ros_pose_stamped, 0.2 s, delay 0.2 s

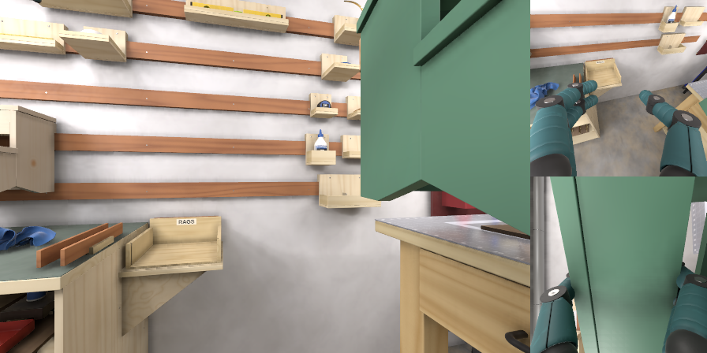R 545 -138 1321, 98 17 6, 6 1 -100, 94, tips 0 -52 150, 12 54 144, -12 64 147. L 331 391 1328, 86 30 -42, 33 -94 -1, 59, tips 0 38 145, 12 -37 147, -12 -37 146. Base. Head 25 0. Camera 189 39 1080, 91 42 0, 42 -91 0
right_pose: {position: {x: 0.5454, y: -0.1380, z: 1.3206}, orientation: {x: -0.524, y: 0.442, z: -0.470, w: 0.556}}
right_gripper: {position: 0.0936}
right_thumb: {thumb_x: 0.0000, thumb_y: -0.0519, thumb_z: 0.1499}
right_index: {index_x: 0.0115, index_y: 0.0538, index_z: 0.1443}
right_middle: {middle_x: -0.0115, middle_y: 0.0636, middle_z: 0.1470}
left_pose: {position: {x: 0.3307, y: 0.3907, z: 1.3278}, orientation: {x: -0.831, y: -0.138, z: -0.530, w: 0.094}}
left_gripper: {position: 0.0587}
left_thumb: {thumb_x: 0.0000, thumb_y: 0.0384, thumb_z: 0.1451}
left_index: {index_x: 0.0115, index_y: -0.0373, index_z: 0.1466}
left_middle: {middle_x: -0.0115, middle_y: -0.0374, middle_z: 0.1464}
base: {forward: 0.0000, left: 0.0000, turn_left: 0.000}
head: {pan: 0.438, tilt: 0.000}

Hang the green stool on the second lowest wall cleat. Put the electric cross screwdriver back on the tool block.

right_pose: {position: {x: 0.5432, y: -0.1383, z: 1.3318}, orientation: {x: -0.520, y: 0.439, z: -0.473, w: 0.560}}
right_gripper: {position: 0.0786}
right_thumb: {thumb_x: 0.0000, thumb_y: -0.0250, thumb_z: 0.1497}
right_index: {index_x: 0.0115, index_y: 0.0228, index_z: 0.1454}
right_middle: {middle_x: -0.0115, middle_y: 0.0346, middle_z: 0.1528}
left_pose: {position: {x: 0.3295, y: 0.3901, z: 1.3283}, orientation: {x: -0.831, y: -0.139, z: -0.530, w: 0.094}}
left_gripper: {position: 0.0589}
left_thumb: {thumb_x: 0.0000, thumb_y: 0.0386, thumb_z: 0.1451}
left_index: {index_x: 0.0115, index_y: -0.0382, index_z: 0.1466}
left_middle: {middle_x: -0.0115, middle_y: -0.0383, middle_z: 0.1464}
base: {forward: -0.0063, left: 0.0031, turn_left: 0.034}
head: {pan: 0.436, tilt: 0.001}
